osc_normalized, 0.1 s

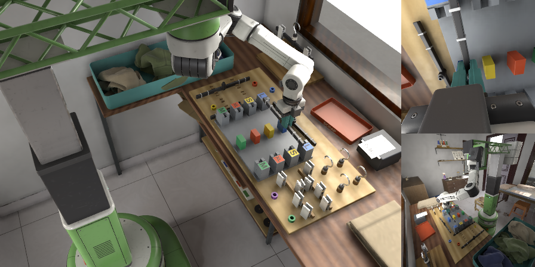R 704 -16 117, 0 0 -100, -100 1 0, 9. Base. Camera -27 -802 1223, 28 60 -75, 90 -44 -2

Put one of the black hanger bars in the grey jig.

[-0.071, 0.036, -0.005, -0.003, -0.009, 0.021, 1.00, 0.000, 0.000, 0.000]
